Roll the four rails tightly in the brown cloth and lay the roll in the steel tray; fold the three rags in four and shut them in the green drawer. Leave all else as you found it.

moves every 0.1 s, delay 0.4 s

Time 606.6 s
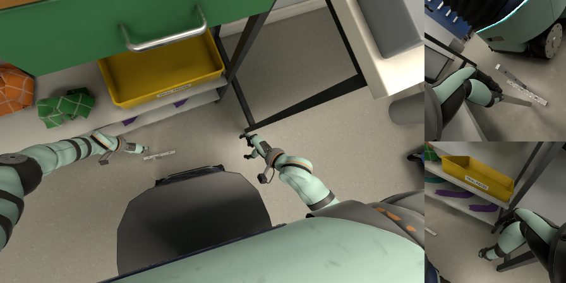C581 R547645255467594492478500597040t512503604i512576605m505537562e605577179 L440706254500600500400500509002t513467603i517455604m503449605e410593236 E485555

L503500500t498491497
L503500500
L503499501
L503499501
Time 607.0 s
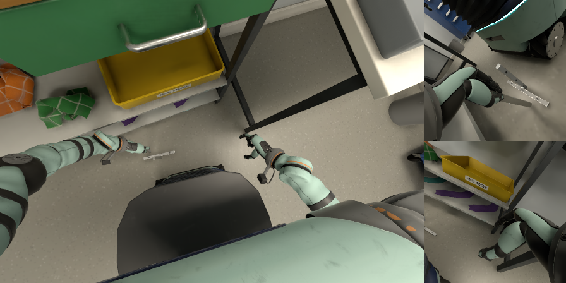C581 R547645255467594492478500597040t512503604i512576605m505537562e605577179 L441707255500600500400500509002t513467603i517455604m503449605e411594236 E485555

L503500500
L502500500
hold
hold
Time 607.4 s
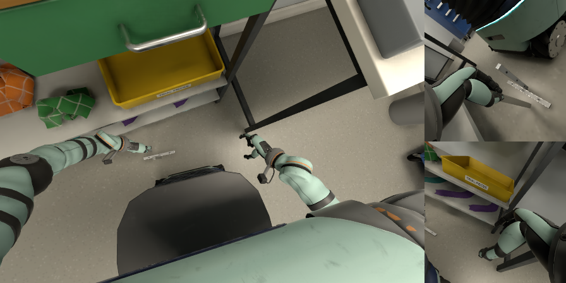C581 R547645255467594492478500597040t512503604i512576605m505537562e605577179 L443708255500600500400500509002t513467604i517455604m503449605e414596236 E485555

hold
hold
hold
hold
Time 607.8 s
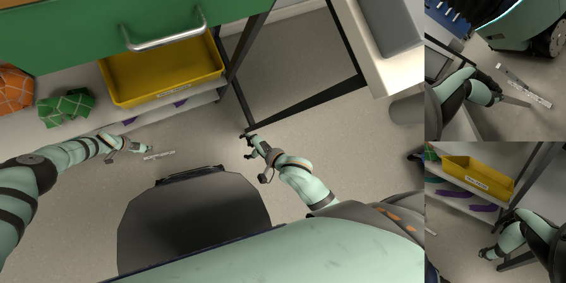C581 R547645255467594492478500597040t512503604i512576605m505537562e605577179 L443708255500600500400500509002t513467604i517455604m503449605e415596236 E485555

hold
hold
Lt497491496
hold
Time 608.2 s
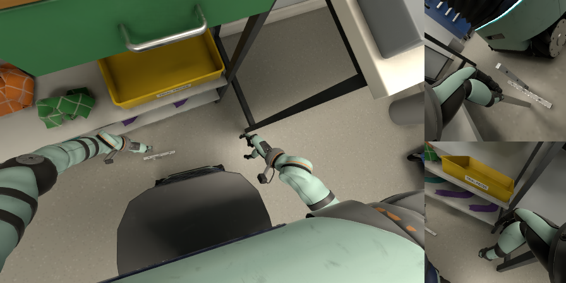C581 R547645255467594492478500597040t512503604i512576605m505537562e605577179 L443708255500600500400500509002t513467604i517455604m503449605e415596236 E485555

hold
L502497499500501500500
L503497499500502500500
L502497500500503500500
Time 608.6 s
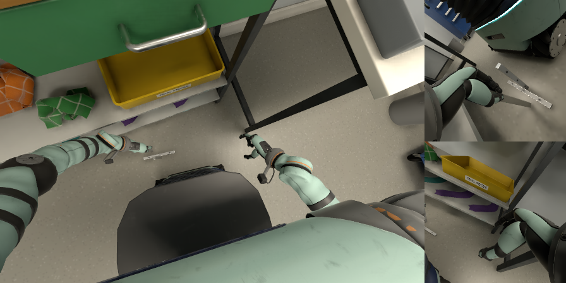C581 R547645255467594492478500597040t512503604i512576605m505537562e605577179 L443708255500600500400500509002t513467603i517455604m503449605e415596236 E485555

L502496500500503500500
L502496499500503500500
L502497499500503500500
L503497499
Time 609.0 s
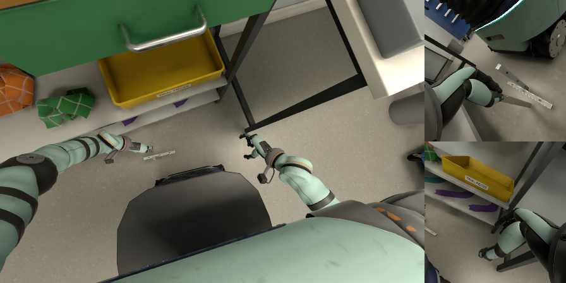C581 R547645255467594492478500597040t512503604i512576605m505537562e605577179 L444708255500600500401500511002t513467603i517455604m503449605e415596236 E485555

L503497499
L503498499
L504498499
L504497499
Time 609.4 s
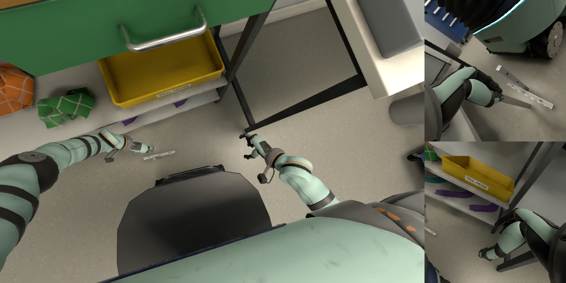C581 R547645255467594492478500597040t512503604i512576605m505537562e605577179 L445708255500600500401500515002t513467603i517455604m503449605e416596237 E485555

L504497500
L503498500
L503498500
L504497499
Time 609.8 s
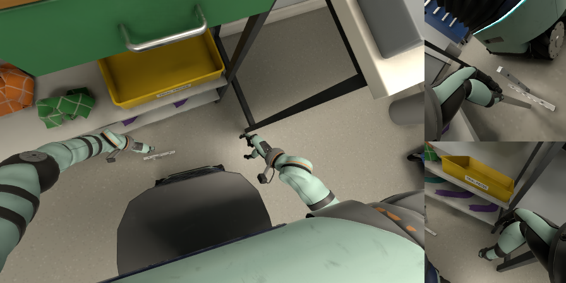C581 R547645255467594492478500597040t512503604i512576605m505537562e605577179 L446708255500600500401500515002t513467603i517455604m503449605e416596237 E485555

L504497499
L504498500
L504498500
L504497499
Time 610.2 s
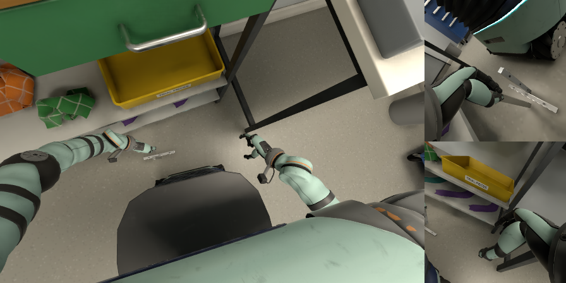C581 R547645255467594492478500597040t512503604i512576605m505537562e605577179 L448708255500600500401500515002t513467603i517455604m503449605e417596238 E485555

L504497499
L504498500
L504498500
L504498499
